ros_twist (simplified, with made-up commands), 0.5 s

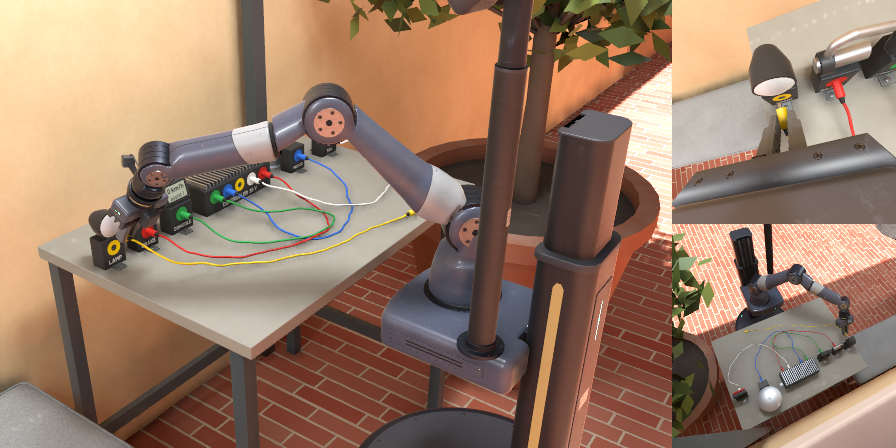R 649 392 94, 53 0 -85, 1 -100 0, 13. Base. Camera -562 1315 886, 52 -72 -46, -81 -59 1

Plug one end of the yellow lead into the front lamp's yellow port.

twist: {linear: {x: 0.020, y: 0.001, z: -0.070}, angular: {x: 0.00, y: 0.06, z: 0.00}}
gripper: {position: 0.000}
cmd_vel: {linear: {x: 0.000, y: 0.000}, angular: {z: 0.000}}
